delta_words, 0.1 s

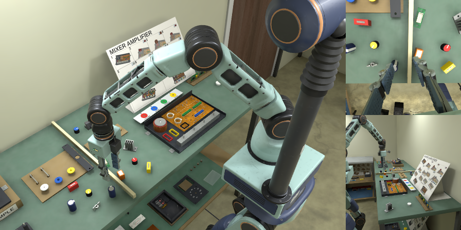R -208 957 746, 0 100 1, 48 -1 88, 47. Base. Camera 1904, 0 68 73, 100 -1 0

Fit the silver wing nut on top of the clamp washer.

R left 25 down 1 near 46 cw 4 tipleft 1 B500500500
